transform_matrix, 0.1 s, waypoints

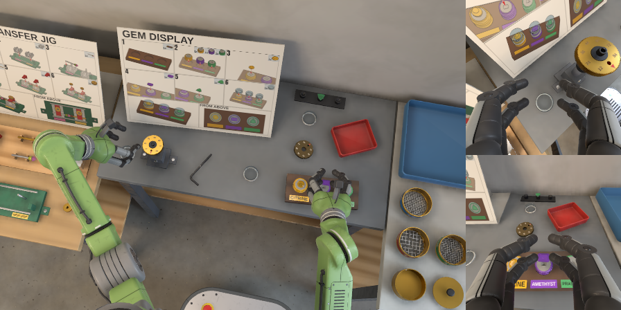R 538 -144 85, 79 7 -61, 9 -100 0, 16, tips 18 -16 147, 18 16 146, -18 17 147, -18 -17 147. L 536 409 72, 43 -36 -82, -64 -76 0, 49, tips 18 32 147, 18 -32 147, -18 -32 147, -18 32 147. Base. Camera 176 40 1301, 30 6 -95, 20 -98 0
right matrix: 0.609 0.090 0.788 0.538 0.057 -0.996 0.070 -0.144 0.791 0.002 -0.612 0.085; gripper: 0.016; thumb: 0.018 -0.016 0.147; index: 0.018 0.016 0.146; middle: -0.018 0.017 0.147; ring: -0.018 -0.017 0.147
left matrix: 0.630 -0.644 0.433 0.536 -0.531 -0.765 -0.364 0.409 0.566 -0.001 -0.824 0.072; gripper: 0.049; thumb: 0.018 0.032 0.147; index: 0.018 -0.032 0.147; middle: -0.018 -0.032 0.147; ring: -0.018 0.032 0.147
base: 0.000 0.000 0.000

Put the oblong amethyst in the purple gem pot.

right matrix: 0.612 0.090 0.786 0.536 0.054 -0.996 0.072 -0.145 0.789 -0.002 -0.614 0.078; index: 0.018 0.016 0.147; middle: -0.018 0.010 0.145; ring: -0.018 -0.010 0.145
left matrix: 0.630 -0.644 0.433 0.537 -0.531 -0.765 -0.364 0.410 0.566 -0.001 -0.824 0.071; gripper: 0.050; index: 0.018 -0.033 0.147; middle: -0.018 -0.033 0.147; ring: -0.018 0.033 0.147
